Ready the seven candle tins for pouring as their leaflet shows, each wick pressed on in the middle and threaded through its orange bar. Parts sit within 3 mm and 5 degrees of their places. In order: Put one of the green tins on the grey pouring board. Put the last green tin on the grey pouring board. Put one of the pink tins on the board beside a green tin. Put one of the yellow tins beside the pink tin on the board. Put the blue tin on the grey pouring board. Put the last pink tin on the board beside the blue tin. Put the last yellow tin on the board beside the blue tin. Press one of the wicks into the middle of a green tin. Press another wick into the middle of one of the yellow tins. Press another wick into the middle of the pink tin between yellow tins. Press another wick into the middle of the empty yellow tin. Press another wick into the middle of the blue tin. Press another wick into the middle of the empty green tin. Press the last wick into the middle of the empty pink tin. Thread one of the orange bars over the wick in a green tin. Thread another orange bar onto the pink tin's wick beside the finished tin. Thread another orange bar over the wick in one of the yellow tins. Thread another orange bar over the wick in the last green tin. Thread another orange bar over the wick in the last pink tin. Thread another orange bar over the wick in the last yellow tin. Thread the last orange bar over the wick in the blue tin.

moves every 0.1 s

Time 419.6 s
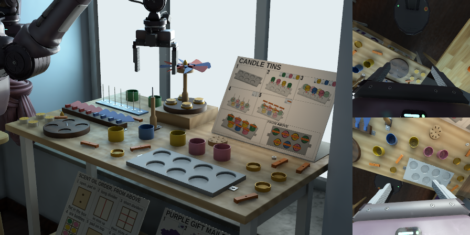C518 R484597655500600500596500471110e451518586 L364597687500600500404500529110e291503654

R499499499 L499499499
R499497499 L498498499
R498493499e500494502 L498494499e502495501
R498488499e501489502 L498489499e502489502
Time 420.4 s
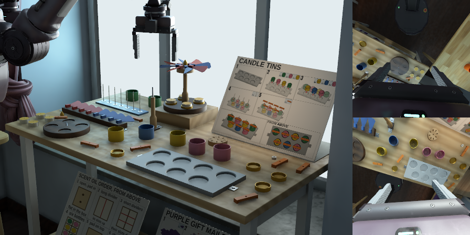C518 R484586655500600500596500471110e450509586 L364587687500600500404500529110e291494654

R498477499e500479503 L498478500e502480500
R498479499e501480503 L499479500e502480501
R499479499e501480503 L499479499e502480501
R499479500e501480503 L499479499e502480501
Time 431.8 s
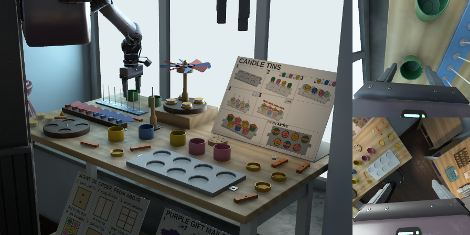C518 R533547557500600500532500405110e457469542 L449662823500600500445500416076e422550762

L499503498
L499500499
hold
L499499499500500500476
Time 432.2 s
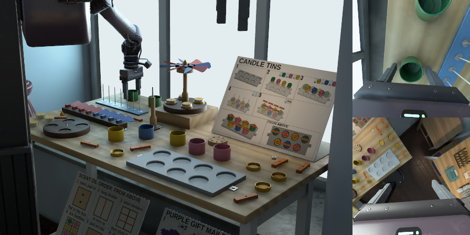C518 R532547556500600500532500405110e457469543 L449664823500600501445501416076e423551762

hold
hold
hold
hold
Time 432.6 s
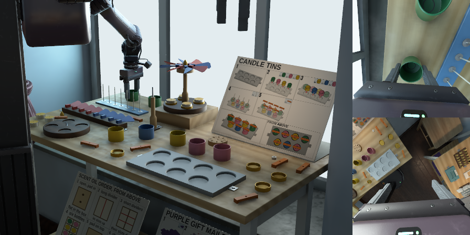C518 R532547556500600500532500405110e457469543 L449664823500600500445500416056e423552761

hold
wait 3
L499498498
L498497497
L498497497
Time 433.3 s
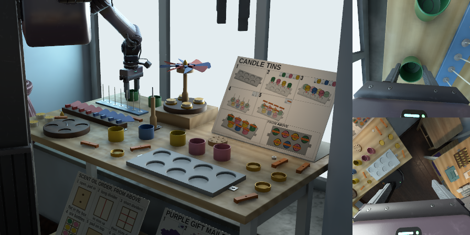C518 R533547556500600500532500405110e457469543 L449664823500600500445501416056e422551762

hold
hold
L499488499
L500476499
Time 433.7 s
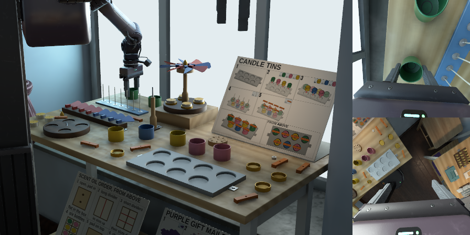C518 R533547557500600500532500405110e457469543 L449660823500600501445501416056e421548763

L505463498
L511456497
L519453497
L525454496
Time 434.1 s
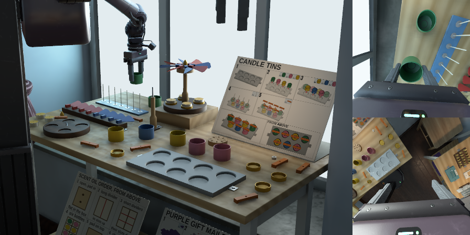C518 R532547557500600500532500405110e457469543 L455642823501600501445501416056e416534768

L530457494
L534460492
L536462491
L537464490
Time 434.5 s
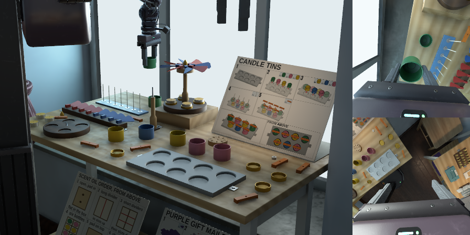C518 R533547557500600500532500405110e457469543 L471624820500600500445501416056e423527767

L537467486
L538468483
L538469480
L537471476
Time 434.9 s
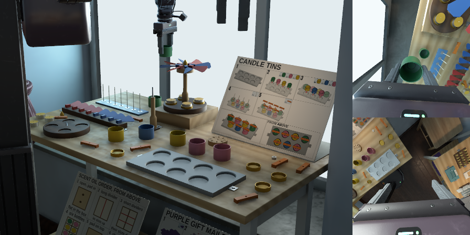C518 R533547556500600500532500405110e457469542 L489611812500600500445501416056e434522762

L533474470
L529476465
L523478460
L517481454
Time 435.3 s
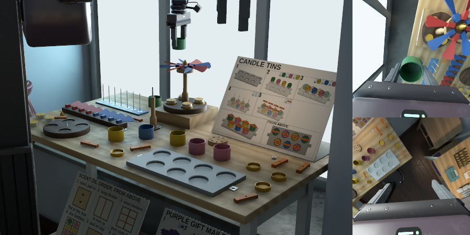C518 R533547556500600500532500405110e457469542 L502601797500600501445501416056e438515759

L509486451
L503489449
L497492448
L493495448e490490503
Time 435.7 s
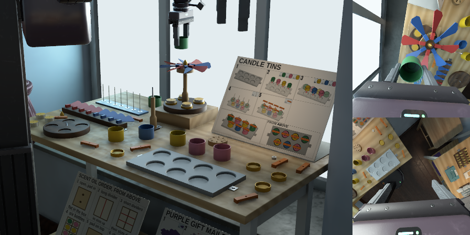C518 R532547556500600500532500405110e457469542 L503596774500600501445501416056e432511762

L490497449e493489501
L488499448e494493501
L486501448
L485502450
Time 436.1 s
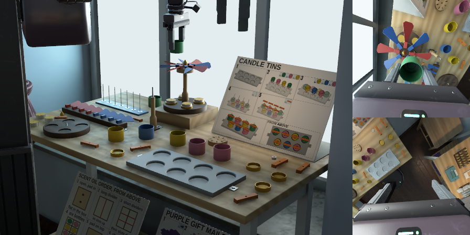C518 R533547556500600500532500405110e457469542 L498596751500600501445501416056e428508763

L484503450e503493497
L484505451e507492495
L483506450e510498495
L483508450e513503495
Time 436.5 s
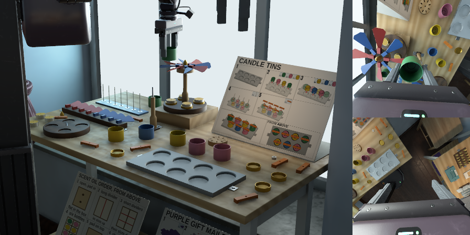C518 R533547556500600500532500405110e457469543 L491599728500600501446501416056e429506762

L484509451e516502493
L483511452
L484512452
L485515452
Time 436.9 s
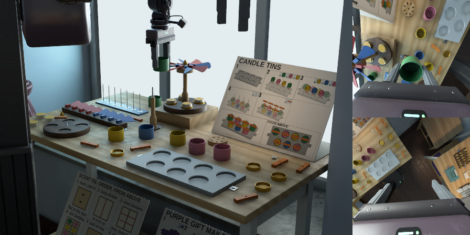C518 R533547556500600500532500405110e457469543 L485604707500600501445501416056e438508758

L488518453
L491520453
L494523455e535513471
L497527457e533516470
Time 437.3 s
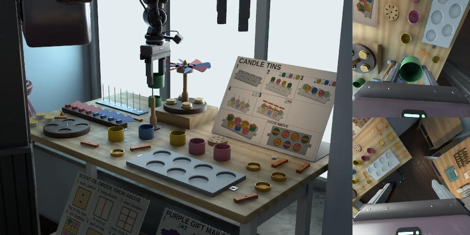C518 R533547556500600500532500405110e457469543 L482614686500600501445501416056e453513748

L501531460e531523467
L504534463e526531469
L506537468
L508540471
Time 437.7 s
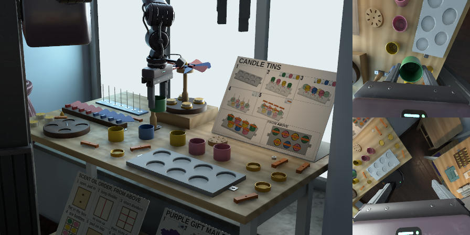C518 R533547556500600500532500405110e457469543 L485631670500600501445501416056e465525733

L508542472
L507543474
L504541476
L501537479
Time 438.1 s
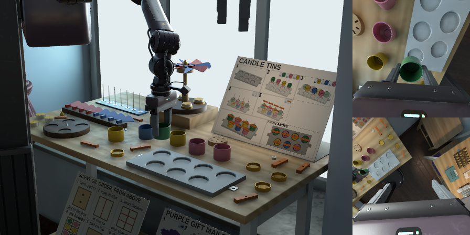C518 R533547556500600500532500405110e457469543 L488650658500600501445500416056e470539718

L499528484
L498518490
L498508496
hold
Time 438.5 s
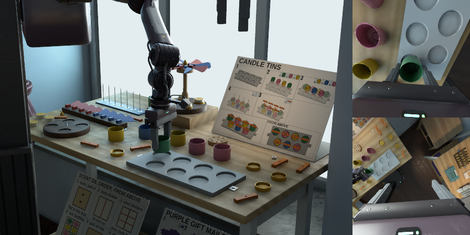C518 R533547556500600500532500405110e457469543 L488657654500600501445501416056e470545712

L499499501
hold
hold
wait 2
L499500502
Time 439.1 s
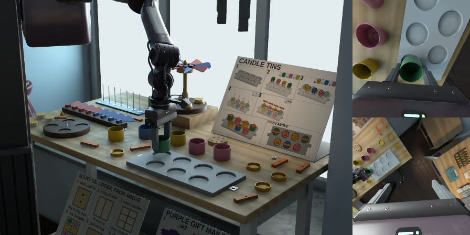C518 R533547556500600500532500405110e457469543 L488657654500600501445501416056e470545712

hold
hold
L498499501
hold
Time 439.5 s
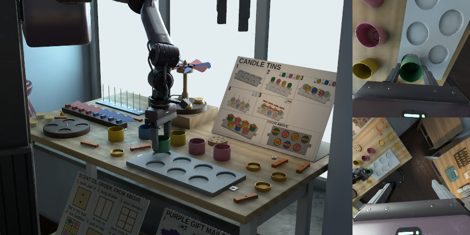C518 R533547556500600500532500405110e457469543 L488657654500600501445501416056e470545712

L499501501
L499506501
L499509501
L499509501
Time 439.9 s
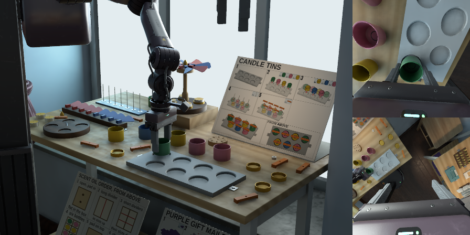C518 R533547556500600500532500405110e457469543 L488660654500600501445501416056e470547712

L498508500
L498506501
L499503501500500500519
hold
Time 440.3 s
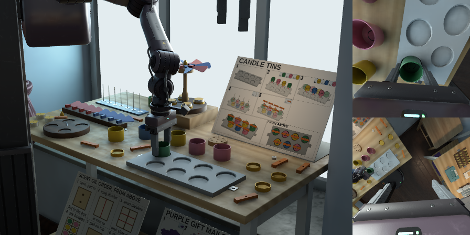C518 R533547556500600500532500405110e457469543 L488663654500600501445501416056e469548711

hold
hold
hold
hold
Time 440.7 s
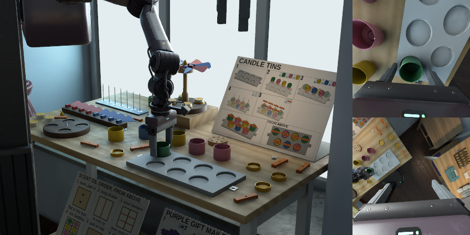C518 R533547556500600500532500405110e457469543 L488663654500600501445500416075e469548711

hold
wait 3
L499489501
L498478501
L498470504
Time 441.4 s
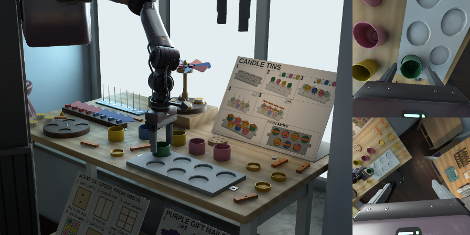C518 R533547556500600500532500405110e457469543 L488658654500600501445501416075e470546712

L498464508
L497459517e500471522
L495457525
L495459531
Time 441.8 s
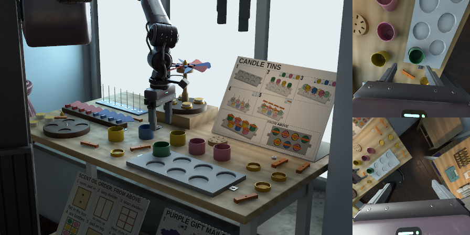C518 R533547556500600500532500405110e457469542 L487640661500600501445501416075e469534723

L495462536
L495466540
L495469541
L496471543
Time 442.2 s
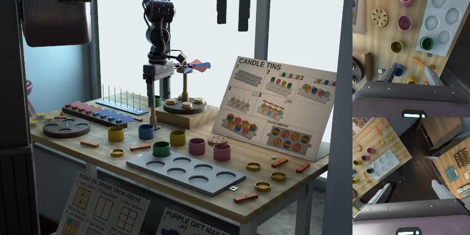C518 R533547556500600500532500405110e457469542 L485625678500600500445501416075e461522739

L496473545
L496476546
L497478547e466483529
L497479548e466484524
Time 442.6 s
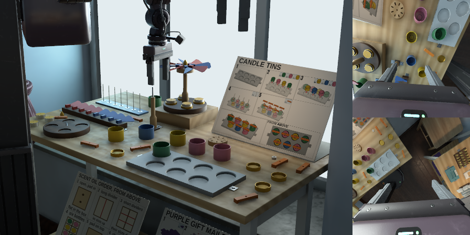C518 R533547556500600500532500405110e457469542 L484614698500600500445500416075e446514754

L497481549
L498483550
L499485550
L499487551
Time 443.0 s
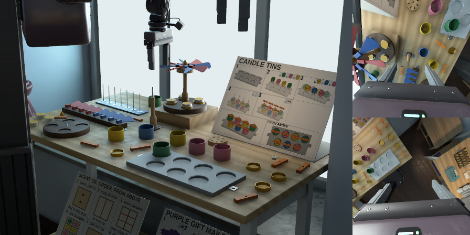C518 R533547556500600500532500405110e457469543 L483606720500600500445500416075e429511763

L499489551
L498491551
L498492551e479498506
L498494551e483498504
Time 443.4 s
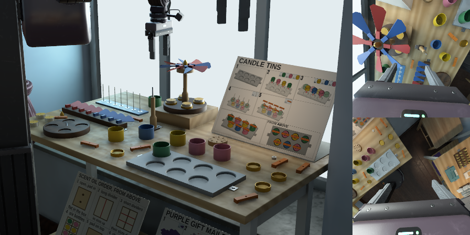C518 R533547556500600500532500405110e457469542 L483602743500600500445500416075e417511767

L499496552e488502503
L498500552500497500500e492503502
L497503551500493500500e496502501
L497507551501492500500
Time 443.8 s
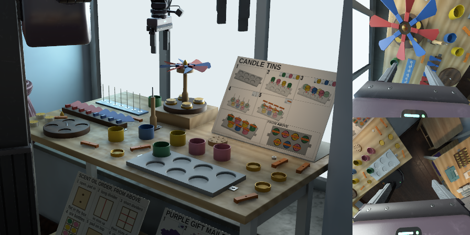C518 R533547556500600500532500405110e457469543 L483602766500600499450500414075e412512769

L496512550501492500500
L495519546501492500500
L494526541501491499500
L493534534500491499500
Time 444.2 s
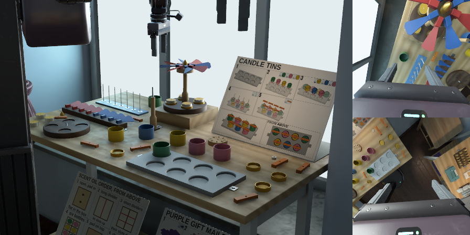C518 R533547556500600500532500405110e457469543 L481609785500600500460500409075e413515769

L492540528500492500500
L491545520501492500500
L491548514501492499500
L492546508501492499500
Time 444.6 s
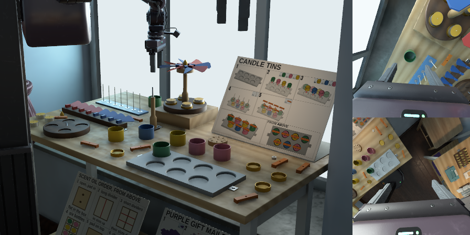C518 R533547556500600500532500405110e457469543 L477630798500600500473500404075e418524768

L493542504500492499500
L495532500500495499500
L496521499501497500500
L498510499
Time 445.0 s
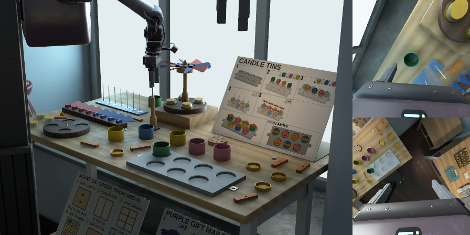C518 R532547556500600500532500405110e457469542 L475645799500600500481500402075e422531767

hold
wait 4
L499499499
hold
hold
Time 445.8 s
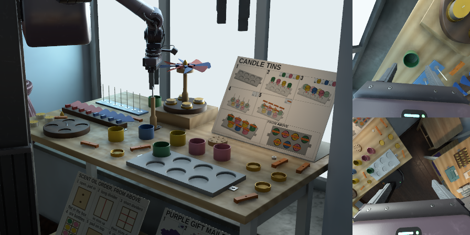C518 R533547556500600500532500405110e457469543 L475646799500600500482500402075e422532767

L499507499
L500516499
L500522499
L500525499
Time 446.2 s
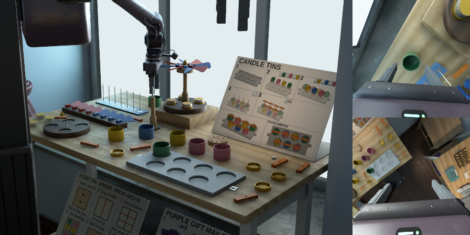C518 R532547556500600500532500405110e457469543 L475652799500600500482500402075e425536765

L499525499
L499522499
L499516499
L499510499500500499500
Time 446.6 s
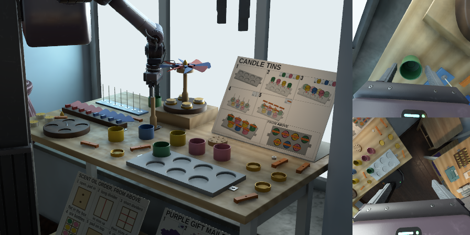C518 R533547556500600500532500405110e457469542 L475662799500600500482500402075e430543762

hold
L499500499
hold
L498499500500500500478
hold
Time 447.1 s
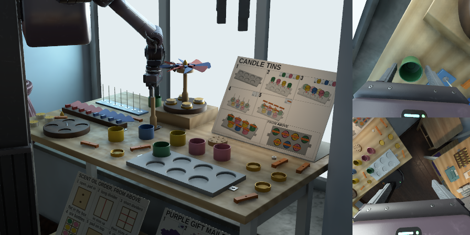C518 R532547556500600500532500405110e457469542 L475664799500600500482500402075e430544761

L499499499
hold
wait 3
L499499499500500500497
L499499499500500500497
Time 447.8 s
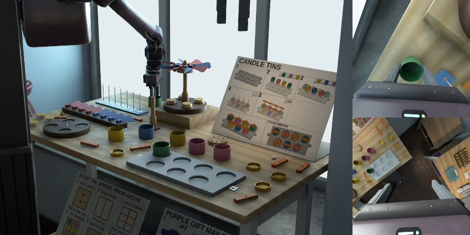C518 R533547556500600500532500405110e457469543 L475664799500600500482500402056e430544761

L499499499500500500497
L499499500500500500497
hold
L498499499
L498499499500500500497
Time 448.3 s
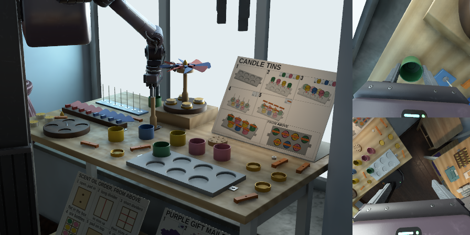C518 R533547556500600500532500405110e457469543 L475664799500600500482500402056e430544761

L499499499500500500497
L499499499500500500497
hold
hold
L499488499
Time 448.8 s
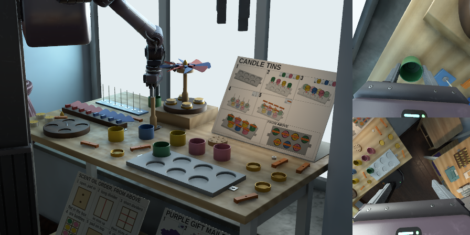C518 R533547556500600500532500405110e457469543 L475663799500600500482500402056e430544761

L499476499
L499464500
L499455498
L500449497
